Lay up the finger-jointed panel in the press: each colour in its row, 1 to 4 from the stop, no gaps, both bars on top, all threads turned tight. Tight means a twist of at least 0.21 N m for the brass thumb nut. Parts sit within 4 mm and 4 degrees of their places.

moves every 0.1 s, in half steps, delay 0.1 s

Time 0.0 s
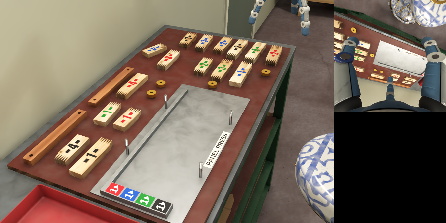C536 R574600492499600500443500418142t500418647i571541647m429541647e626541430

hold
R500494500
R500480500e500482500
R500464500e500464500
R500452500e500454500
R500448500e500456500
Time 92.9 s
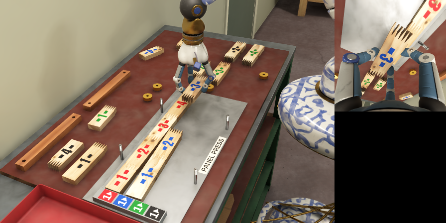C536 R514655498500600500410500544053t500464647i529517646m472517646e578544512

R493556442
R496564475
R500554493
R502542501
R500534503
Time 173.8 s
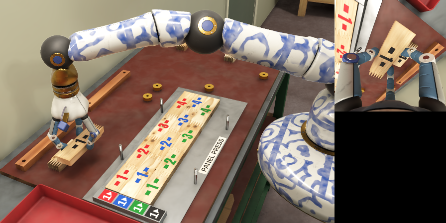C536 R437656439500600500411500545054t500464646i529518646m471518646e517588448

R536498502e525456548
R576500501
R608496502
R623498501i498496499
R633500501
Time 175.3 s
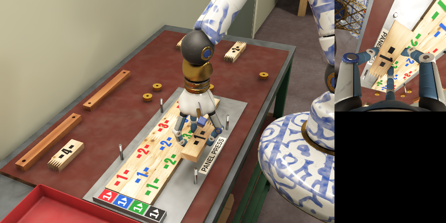C536 R513656440500600500411500545054t500463647i529517646m471517646e567538466

R500500500
hold
hold
R500530500498500499500
R500558500t500507498m502495499
R500564500498500499500
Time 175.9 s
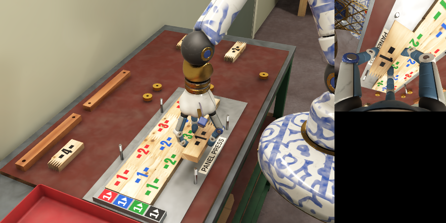C536 R514658440501600500411501545054t500463647i529517646m471517646e565539467

R500550500
R500538500
R500532500
R500518500
R500506500
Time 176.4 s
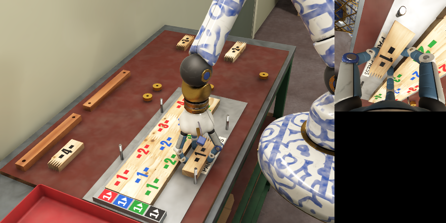C536 R514671440502600499411502545054t500463646i529517646m471517646e556545468

hold
R500500500
Rt500506499i499497500m502496500
R500500500502500504500t500502500i500499500m501499500
R501498498504500508500t500499500i501500500m499500500
R501494498510500517500t500499500i501501500m499501500
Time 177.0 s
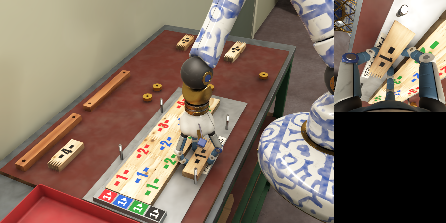C536 R514672440501600499411501545054t500463647i529517646m471517646e555545467

R504490498514500525500t500499500i502501500m498501500
R505488496514500528500t500499500e522460422
R502488497514500528500e520468425
R489490505512500524500e511480441
R480492507510500520500
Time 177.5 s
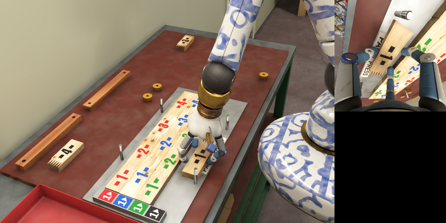C536 R514670440481598510413478544059t500460647i531518646m469519646e559537451

R482496507506500512500
R492498504i501501500m499500500
Rt500501500
hold
R503498502498500499500t500498500i503501500m497502500
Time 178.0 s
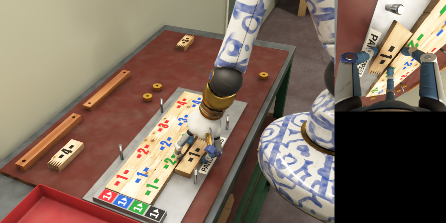C536 R510669441472595515415468543060t500460647i532519646m468518646e560536447

R518496513489500495500i503501500
R531492525478500489500i503501500m497502500
R536490532472502484500i502501500
R537490534470502483500e552510605
R536490532469500485500m499501501e557518609
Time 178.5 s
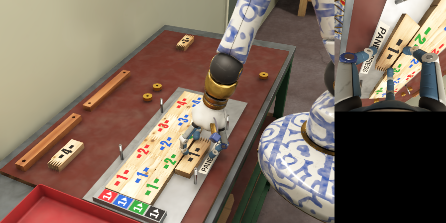C536 R515667445477597505414477546065t500459647i535520646m465520646e566534454

R535490526472500487500e557524601
R524502518480500490500e534526575
R510520510e498522540
R501524498
R497514490
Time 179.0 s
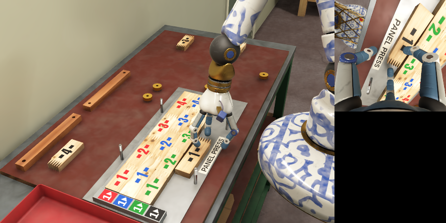C536 R523667451487598484413497549067t500459647i536520646m464521647e575540475

R495506489
R494504491
R489504482500496500500
R479502467500488503500i501501501
R473502455502488501500
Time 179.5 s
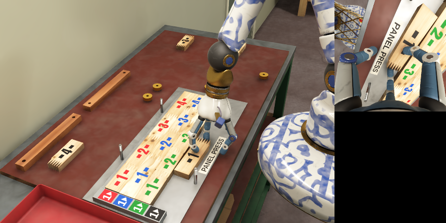C536 R522670448488598484413497549067t500459647i535520646m464521647e571541474

R474502451i502501501
R475502449
R475502449500500500500
R475502449
R475502449
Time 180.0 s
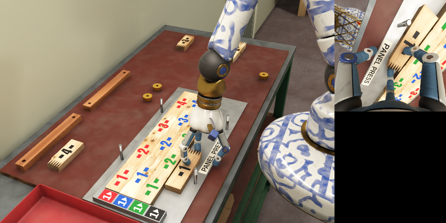C536 R516670437488598484410496544067t500459647i535521646m464521647e562541467

R474502454i503500502
R475502459
R475502469500502500500
R478504476498504499500
R480504480i503500501
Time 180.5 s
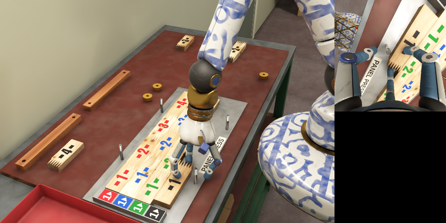C536 R509670426487598484410496544068t500459647i536521647m464521647e556542460

R484504481
R489504487501500498500i503503501
R495502494
Ri503504501
R498504499m502501499
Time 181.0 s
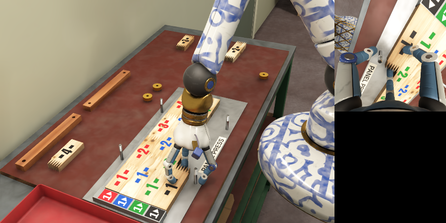C536 R506670422487598483411496545068t500459647i536519647m462520647e553543459

hold
R501500506
R507496515i501503500m503501500
R507470518e532488521
R505432511i498499499m501500500e557474520
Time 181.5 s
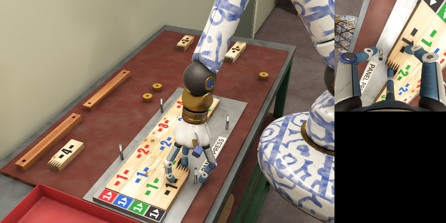C536 R506669423488598483411496545069t500459647i538523647m464521646e554542459

R507424535503500500500m499500500e571472525
R516442576504500498500
R523470614504502495500i499499500
R526490631505502494500
R527500636506502495500
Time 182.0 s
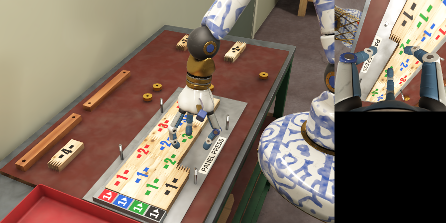C536 R510655441489598486411497546068t500459647i537522647m464521646e571537467

R527502639506502495500e544512545
R529502640506502495500e540516547
R529504640508502493500e535518543
R527504639508502493500e530520540
R527504639509502494500e528522540
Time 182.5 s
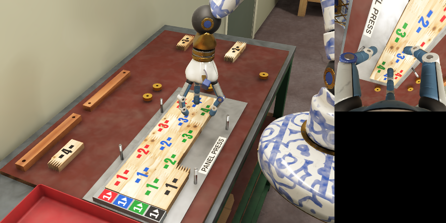C536 R517656476494599491412499547068t500459647i536521647m464521646e582540479

R527504639508502496500
R527504639508502496500
R527504639508502496500
R529504640509502494500e513536539
R529504633509502494500e510540540
